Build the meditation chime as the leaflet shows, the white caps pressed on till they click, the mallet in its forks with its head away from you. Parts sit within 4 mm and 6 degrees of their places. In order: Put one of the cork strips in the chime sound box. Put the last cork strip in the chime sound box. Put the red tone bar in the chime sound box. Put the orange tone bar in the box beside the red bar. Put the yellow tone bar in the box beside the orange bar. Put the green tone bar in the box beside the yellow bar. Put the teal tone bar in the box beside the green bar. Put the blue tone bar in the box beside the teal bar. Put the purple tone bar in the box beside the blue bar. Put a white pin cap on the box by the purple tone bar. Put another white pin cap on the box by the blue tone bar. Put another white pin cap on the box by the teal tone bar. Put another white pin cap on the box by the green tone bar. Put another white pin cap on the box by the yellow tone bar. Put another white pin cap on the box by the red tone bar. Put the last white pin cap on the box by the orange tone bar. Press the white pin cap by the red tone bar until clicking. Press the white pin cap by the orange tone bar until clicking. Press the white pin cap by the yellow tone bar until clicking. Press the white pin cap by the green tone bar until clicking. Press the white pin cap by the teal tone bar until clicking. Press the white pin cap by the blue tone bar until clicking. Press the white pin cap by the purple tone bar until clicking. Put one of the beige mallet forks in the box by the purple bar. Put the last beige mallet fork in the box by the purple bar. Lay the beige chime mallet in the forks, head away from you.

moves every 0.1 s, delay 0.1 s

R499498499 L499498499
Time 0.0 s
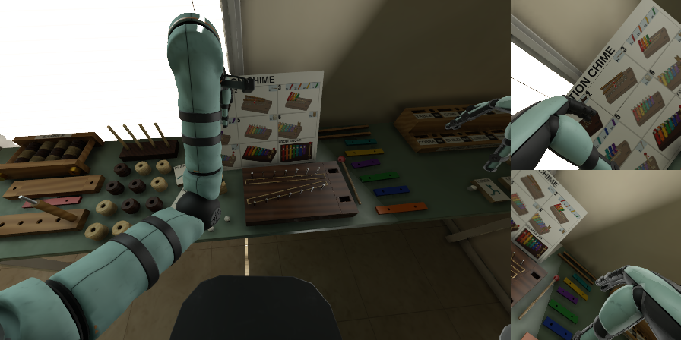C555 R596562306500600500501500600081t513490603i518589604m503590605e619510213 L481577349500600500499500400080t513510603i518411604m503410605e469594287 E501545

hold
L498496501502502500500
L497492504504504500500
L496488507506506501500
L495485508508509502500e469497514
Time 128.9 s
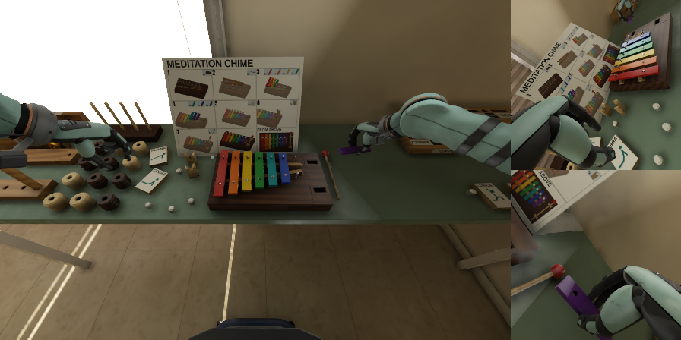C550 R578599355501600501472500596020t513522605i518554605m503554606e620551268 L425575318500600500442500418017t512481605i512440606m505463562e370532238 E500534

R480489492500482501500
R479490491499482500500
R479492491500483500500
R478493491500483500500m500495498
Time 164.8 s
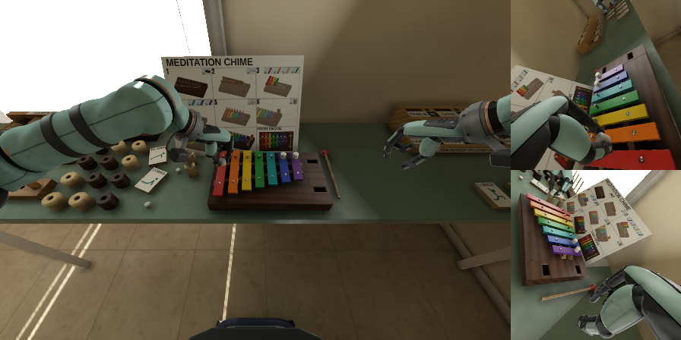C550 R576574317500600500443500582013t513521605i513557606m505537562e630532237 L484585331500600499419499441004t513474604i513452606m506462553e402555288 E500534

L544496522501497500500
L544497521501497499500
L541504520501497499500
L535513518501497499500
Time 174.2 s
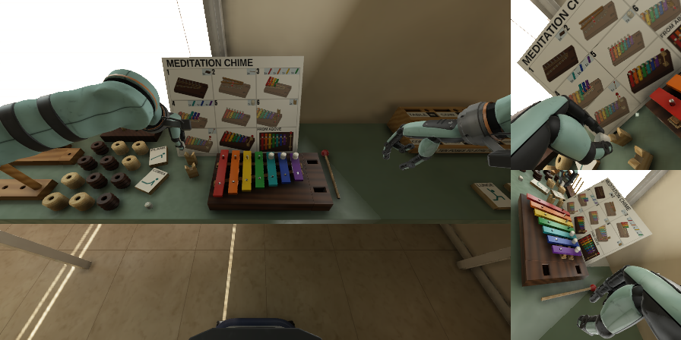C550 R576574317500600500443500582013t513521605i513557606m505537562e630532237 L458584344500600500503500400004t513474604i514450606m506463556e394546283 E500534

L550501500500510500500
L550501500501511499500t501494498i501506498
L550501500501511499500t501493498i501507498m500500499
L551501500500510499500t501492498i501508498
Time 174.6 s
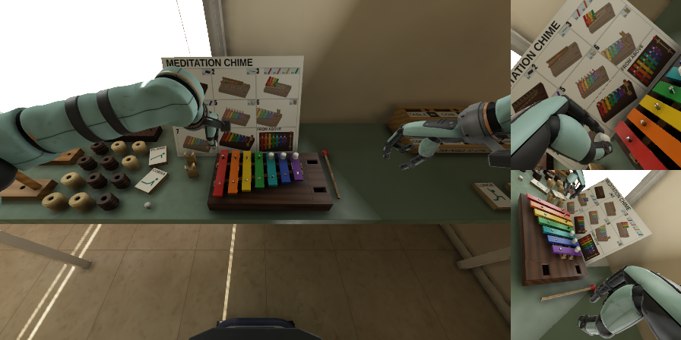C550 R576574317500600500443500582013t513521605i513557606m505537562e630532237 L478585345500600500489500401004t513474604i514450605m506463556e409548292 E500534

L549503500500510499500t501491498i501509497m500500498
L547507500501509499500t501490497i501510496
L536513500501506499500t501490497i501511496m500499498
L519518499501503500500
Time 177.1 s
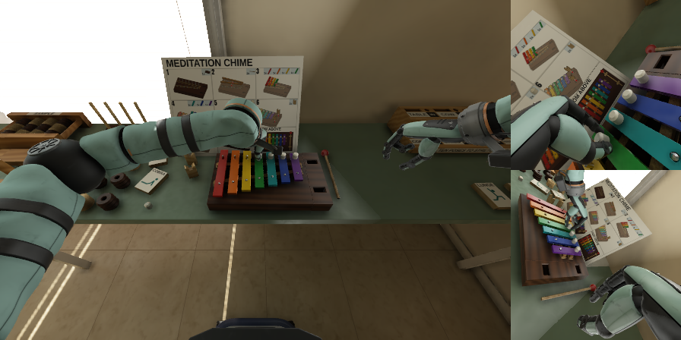C550 R576574317500600500443500582013t513521605i513557606m505537562e630532237 L503598345503600501474502404006t513475605i513449606m506463555e424558297 E500534

L499498499t500503500i500498500
L499495499t500506500i500493500m500500501
L499491499t500506500i500492499m500500504
L499486499t500504500
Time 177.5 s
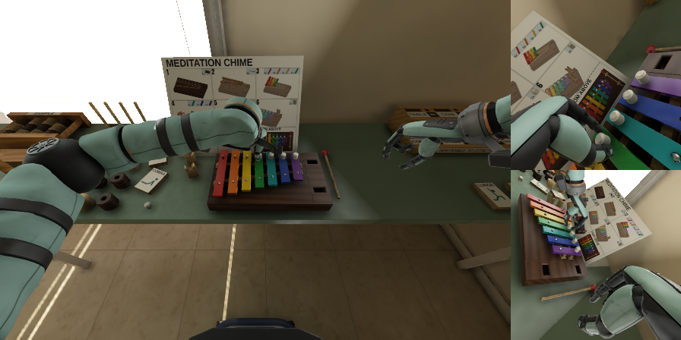C550 R576574317500600500443500582013t513521605i513557606m505537562e630532237 L503596345503600501474502404014t513479605i513443606m506463556e424557297 E500534

L499482498i499497500m499500505
L495476497m499500504
L488473494
L473481488
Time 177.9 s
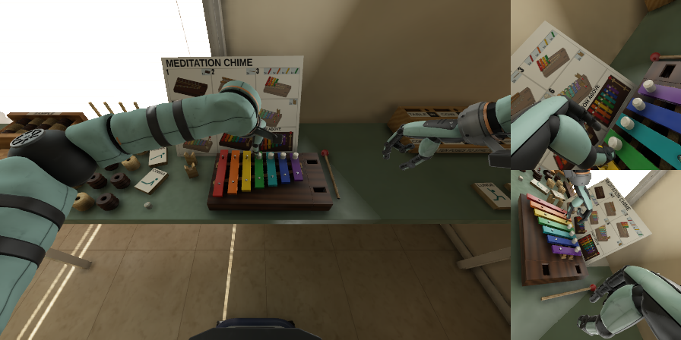C550 R576574317500600500443500582013t513521605i513557606m505537562e630532237 L501587344503600501474502404017t513481605i513440606m505463561e422551297 E500534

L458493482
L451502479
L451506478500501500500
L453507479500506501500
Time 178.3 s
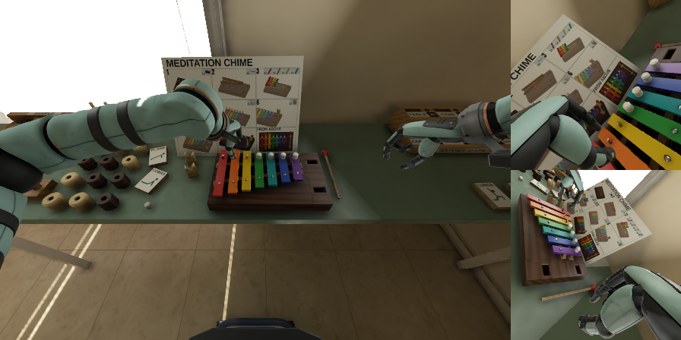C550 R576574317500600500443500582013t513521605i513557606m505537562e630532237 L481587336503600502473503404017t513481605i513440606m505463562e402551289 E500534

L456508481499512501500
L457507482499516501500
L458507482499517501500
L458506481499518501500
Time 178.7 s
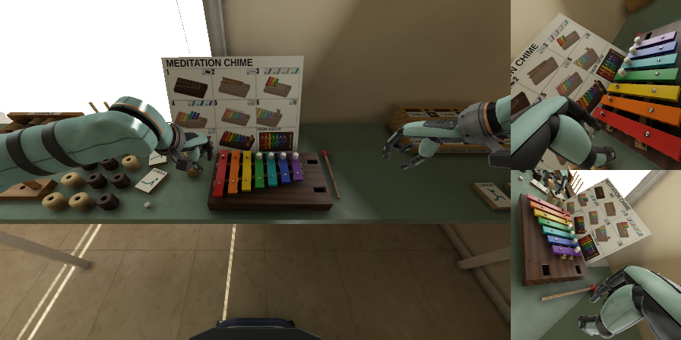C550 R576574317500600500443500582013t513521605i513557606m505537562e630532237 L462590328502600501453502412017t513481605i513440606m505463562e384552273 E500534

L458506482500519501500
L459507482500518501500
L459507482499518501500
L460507482499518501500
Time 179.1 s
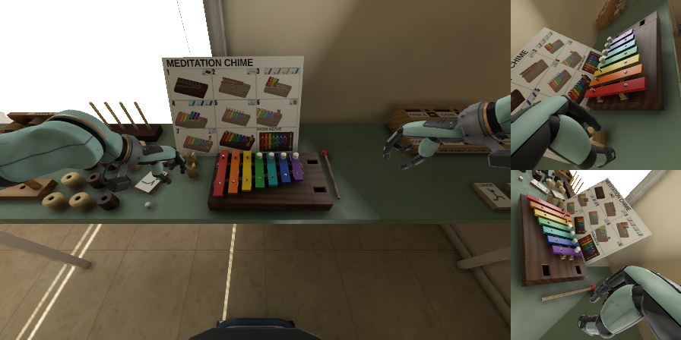C550 R576574317500600500443500582013t513521605i513557606m505537562e631532237 L444594320501600500430501429017t513481605i513440606m505463562e372547255 E500534

L460509483500518500500
L461514484500517501500
L466519485500514501500
L479523490500509501500
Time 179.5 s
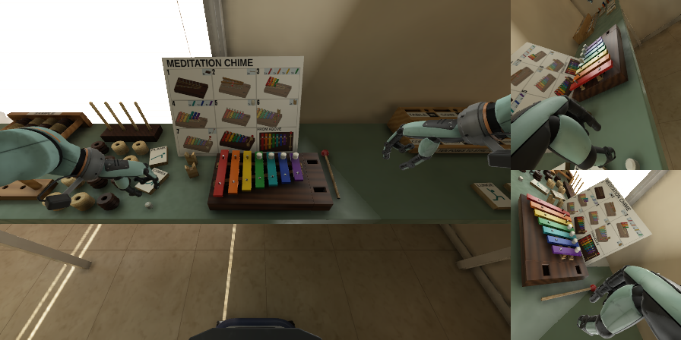C550 R576574317500600500443500582013t513521605i513557606m505537562e631532238 L428600313501600501415501448017t513481605i513440606m505463562e368542242 E500534

L492523496
L498514498
L500503499
hold
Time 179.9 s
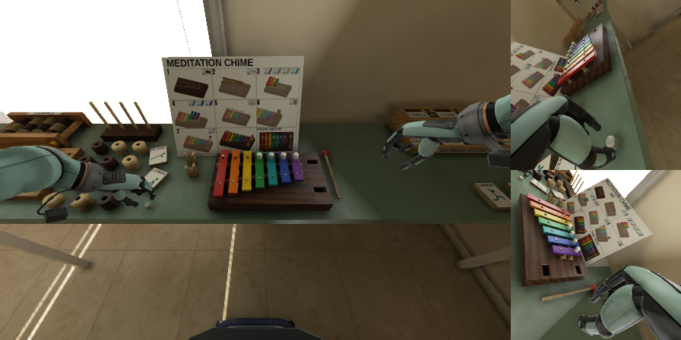C550 R576574317500600500443500582013t513521605i513557606m505537562e631532237 L425607312500600500413500450017t513481605i513440606m505463562e368544242 E500534

L500498499500500500500
hold
L500500499
L501506499
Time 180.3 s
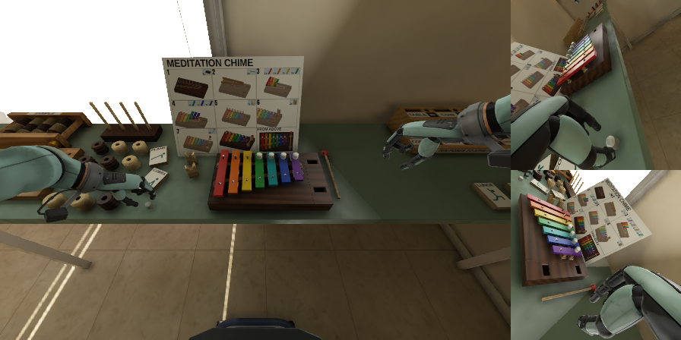C550 R576574317500600500443500582013t513521605i513557606m505537562e631532238 L425607312500600500413500450017t513481605i513440606m505463562e368544242 E500534

L501513500e501507506
L500513500
L500508499
L500504499500500500500
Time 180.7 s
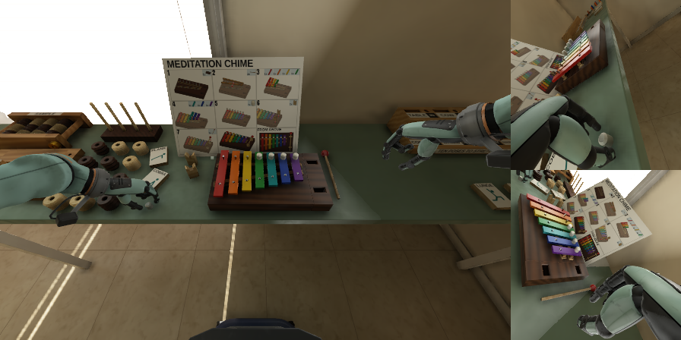C550 R576574317500600500443500582013t513521605i513557606m505537562e631533238 L426613313500600500413500450017t513481605i513440606m505463562e368547243 E500534

hold
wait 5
L501498499
hold
hold
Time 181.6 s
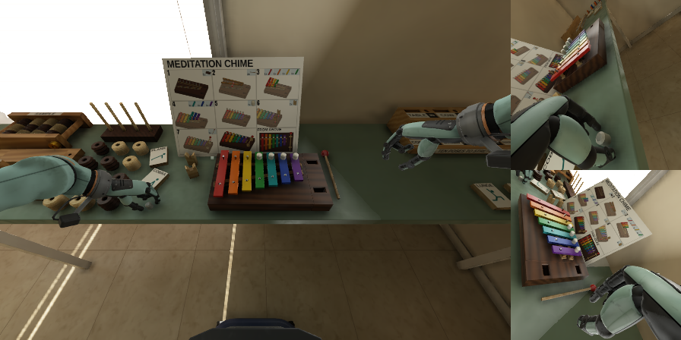C550 R576574317500600500443500582013t513521605i513557606m505537562e631533238 L426614313500600500413500450017t513481605i513440606m505463562e368547244 E500534

hold
Lt500494500i500507500
hold
Li500508500
Lt500495500i501508500
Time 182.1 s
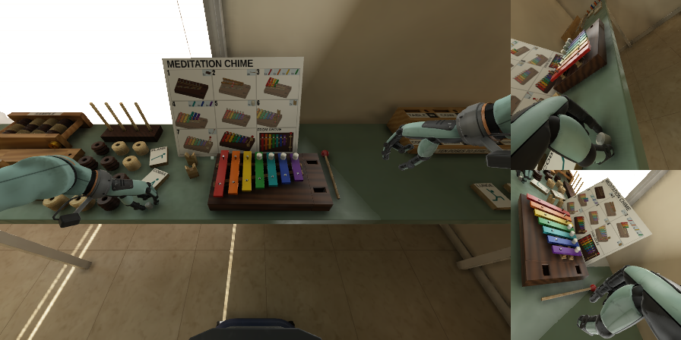C550 R576574317500600500443500582013t513521605i513557606m505537562e631533238 L426614313500600500413500450009t513476605i513446606m505463562e368547244 E500534

Lt500496500i501508500
Lt500495500i501508499
Lt500497499i501505498
Lt501492498i502508497m500500499
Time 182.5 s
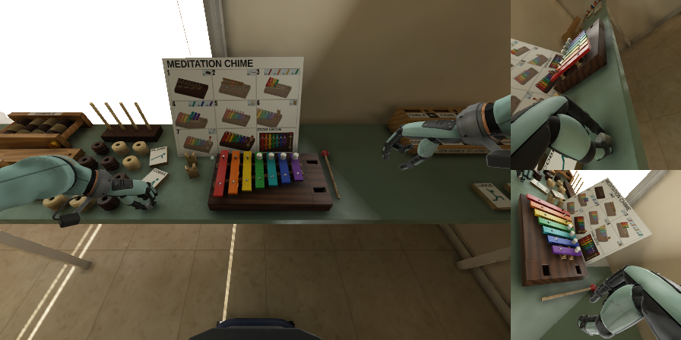C550 R576574317500600500443500582013t513521605i513557606m505537562e631533238 L426614313500600500413500450005t513475605i513451606m505463562e368547244 E500534

Lt501488496i502511496m500500497
hold
Lt501488496i501512496m500500497
Lm500500497
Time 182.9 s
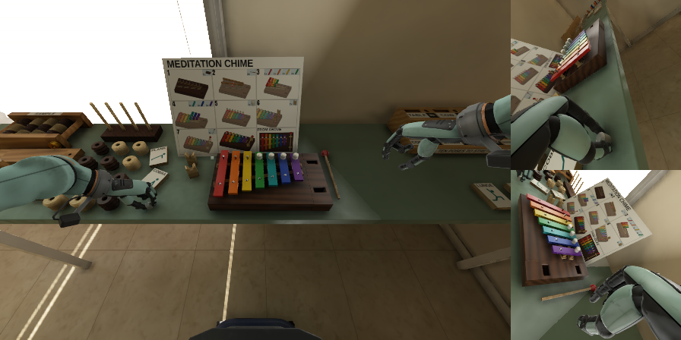C550 R576574317500600500443500582013t513521605i513557606m505537562e631533238 L426614313500600500413500450004t513473604i514451606m505463559e368547244 E500534

hold
hold
L500483499m500500498
L501466499
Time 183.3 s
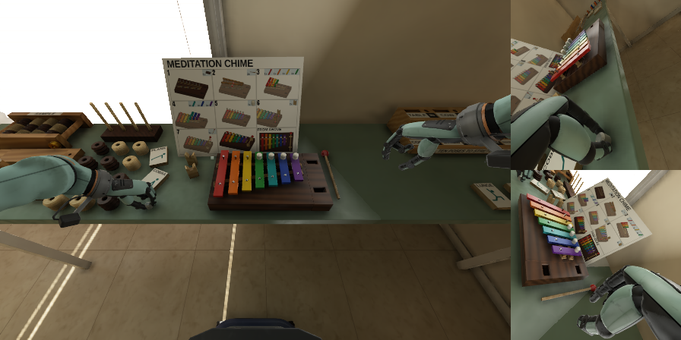C550 R576574317500600500443500582013t513521605i513557606m505537562e631533238 L426611312500600500413500450004t513474604i513451606m505463557e368545243 E500534

L506456502500499500500
L515453506500498500500m500500498
L528462512500497500500
L539475518500497500500
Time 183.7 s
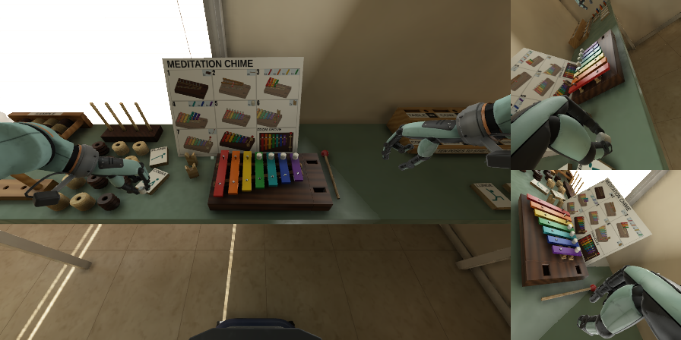C550 R576574318500600500443500582013t513521605i513557606m505537562e631533238 L433593316500600500415500448004t513474604i513451606m505463555e370542247 E500534

L545486522500496500500m500499498
L548492522500496499500
L549495522501497499500
L548495522501497500500
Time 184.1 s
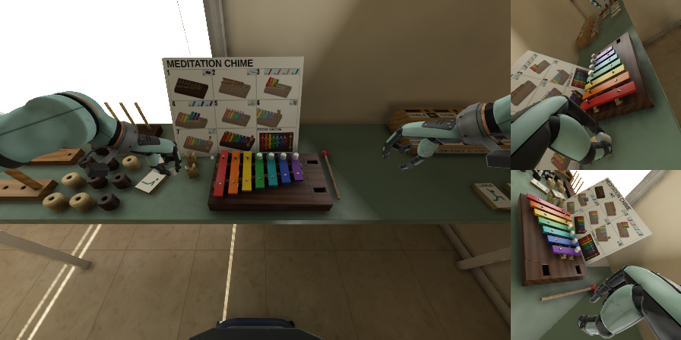C550 R576574317500600500443500582013t513521605i513557606m505537562e631533237 L454589326500600500417500444004t513474604i513451606m505462553e379550266 E500534

L548496521501496500500
L549496521501496500500
L549496522501497499500
L548497522501497499500
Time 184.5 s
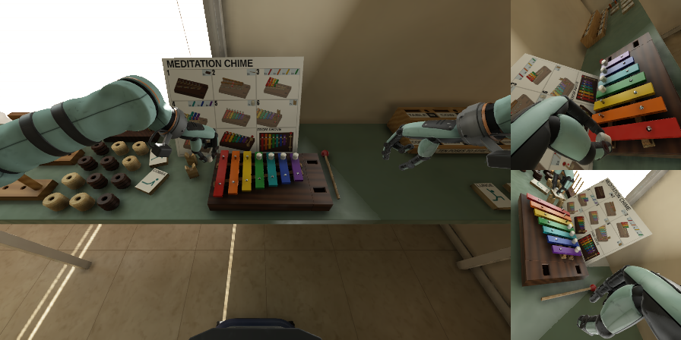C550 R576574317500600500443500582013t513521605i513557606m505537562e630532237 L475587336500600500421500439004t513474604i513451606m505462553e395553284 E500534

L546500521501497500500
L543505520501497500500
L529513513
L514518505
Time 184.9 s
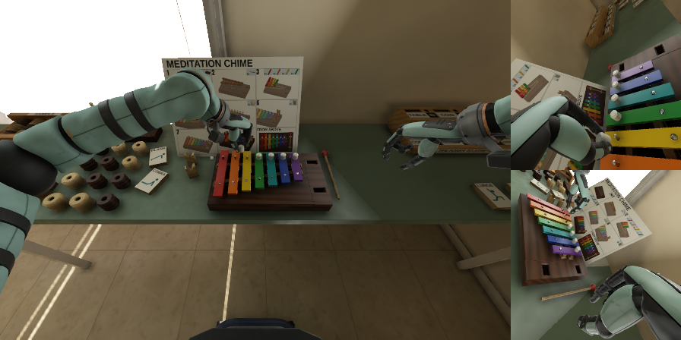C550 R576574317500600500443500582013t513521605i513557606m505537562e630532237 L493590344499600500423499436004t513474604i513451606m505462553e411555293 E500534

L503513501
L499504500
hold
hold
